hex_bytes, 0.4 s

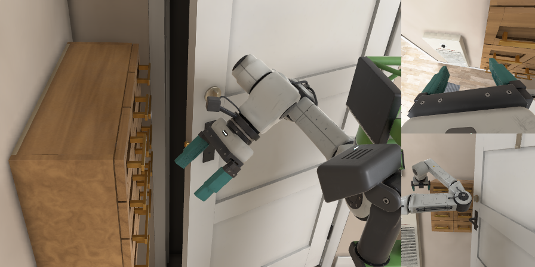R 8 536 640, -69 67 -29, -40 -2 92, 94. Camera 1748, 2 56 83, 100 -4 0

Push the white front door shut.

6FD9DE6687357347B1000
